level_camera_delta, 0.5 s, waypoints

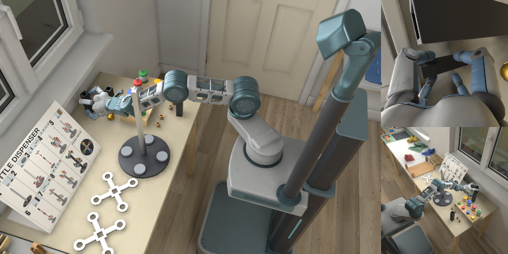R -449 1200 1087, -74 46 49, -12 63 -77, 63, tips 0 -41 158, 41 0 157, 0 41 158, -41 0 157. Base. Camera 1281, 2 78 62, 100 -2 0

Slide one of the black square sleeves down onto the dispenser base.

R489508507500500501499t500500500i500500500m500501500r500500500
